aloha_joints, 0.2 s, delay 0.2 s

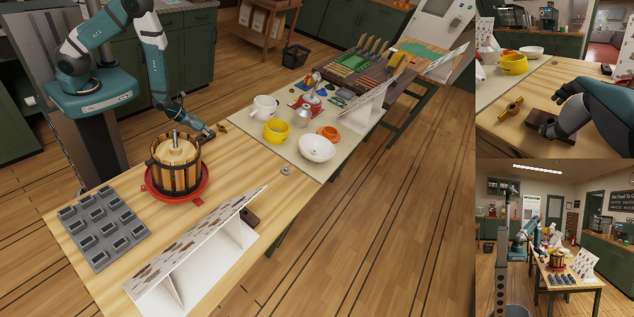R joints -40 43 136 -50 53, 403 338 847, -1 62 -78, 100 1 0, 58, tips 15 10 124, 21 83 125, 4 83 125. Torso joints 649. Base. Camera 1031 -295 1585, -38 59 -71, 75 65 13
[-0.703, 0.754, 2.369, -0.876, 0.927, 0.61, 0.015, 0.010, 0.124, 0.021, 0.083, 0.125, 0.004, 0.083, 0.125, 0.649, 0.000, 0.000, 0.000]

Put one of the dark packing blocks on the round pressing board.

[-0.702, 0.824, 2.343, -0.928, 0.930, 0.61, 0.015, 0.010, 0.124, 0.021, 0.083, 0.125, 0.004, 0.083, 0.125, 0.649, 0.000, 0.000, 0.000]
